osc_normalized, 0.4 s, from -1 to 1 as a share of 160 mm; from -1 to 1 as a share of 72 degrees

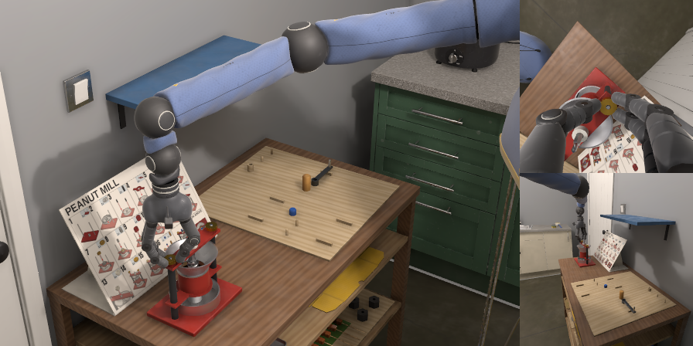R 942 -9 1006, 0 0 -100, 100 9 0, 17, tips 0 -20 176, 15 18 178, -15 21 178. Base. Camera 715 1521 2129, 1 -86 -51, -100 0 -1

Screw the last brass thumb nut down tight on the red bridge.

[0.007, 0.010, 0.006, 0.004, -0.005, -0.376, 0.96, 0.000, 0.000, 0.000, 0.000, 0.000, 0.000, 0.000, 0.000, 0.000, 0.000, 0.000, 0.000]
